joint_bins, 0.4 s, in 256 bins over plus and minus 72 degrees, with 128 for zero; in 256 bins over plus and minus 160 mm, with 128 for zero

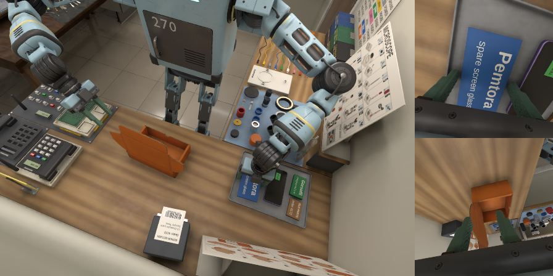R joints 87 53 -93 107 104 -48 -44, 432 -141 970, 4 62 -78, -100 6 0, 43. L joints 59 68 -77 96 72 -67 33, 388 434 816, 0 0 -100, -6 100 0, 88. Torso joints 508. Base. Camera 761 335 1612, -52 -14 -85, -35 93 7

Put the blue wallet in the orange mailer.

128 128 128 128 128 128 128 100 128 128 128 127 128 128 128 205 128 128 128 128
